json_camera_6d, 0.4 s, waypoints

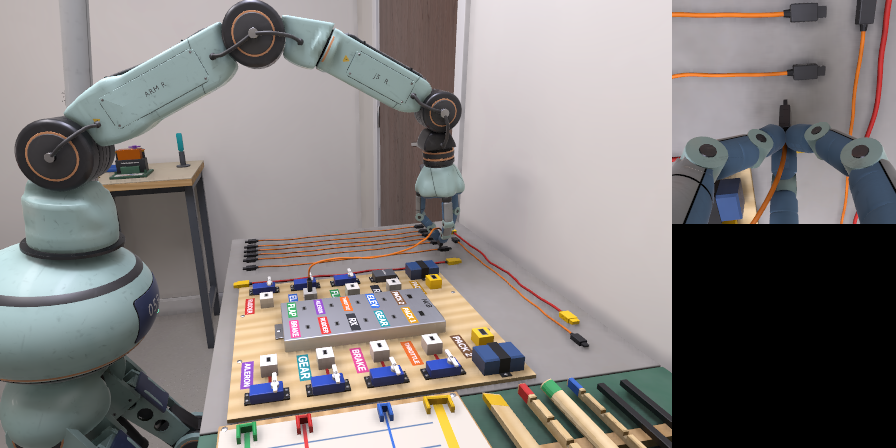R 217 21 913, 12 92 37, 91 4 -40, 1, tips 0 -8 146, 8 6 147, -8 5 147. Base. Camera 367, -4 -95 -31
{"arm": {"position": [0.217, 0.021, 0.913], "rotation": [0.385, -0.386, 0.839, 0.915, 0.041, -0.401], "gripper": 0.001, "thumb": [0.000, -0.008, 0.146], "index": [0.008, 0.006, 0.147], "middle": [-0.008, 0.005, 0.147]}, "base": [0.000, 0.000, 0.000]}

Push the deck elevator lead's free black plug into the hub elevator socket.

{"arm": {"position": [0.212, 0.002, 0.899], "rotation": [0.365, -0.385, 0.848, 0.923, 0.031, -0.383], "gripper": 0.000, "thumb": [0.000, -0.006, 0.146], "index": [0.001, 0.001, 0.141], "middle": [-0.006, 0.004, 0.147]}, "base": [0.000, 0.000, 0.000]}
